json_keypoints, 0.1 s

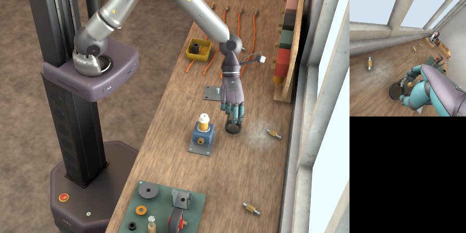R 589 120 83, 0 1 -100, 63 -78 -1, 44, tips 15 19 124, 24 78 125, 6 76 124, -10 40 62, -21 40 56. Base. Camera 1037 -911 1179, -39 58 -71, 82 57 1
{"arm": {"points": [589.1, 118.9, 202.9, 569.0, 144.5, 83.1, 608.9, 95.0, 82.7], "thumb": [14.9, 18.6, 124.1], "index": [24.2, 77.9, 125.2], "middle": [5.8, 76.4, 124.3], "ring": [-9.7, 40.2, 62.2], "little": [-21.1, 39.6, 56.0]}, "base": [0.0, 0.0, 0.000]}

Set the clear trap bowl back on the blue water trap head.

{"arm": {"points": [588.9, 118.6, 259.4, 569.1, 133.9, 139.5, 607.8, 104.6, 139.2], "thumb": [17.9, 51.5, 113.9], "index": [21.8, 56.1, 120.3], "middle": [5.8, 59.3, 119.4], "ring": [-9.7, 40.2, 59.2], "little": [-20.9, 39.6, 54.8]}, "base": [0.1, 0.0, 0.000]}
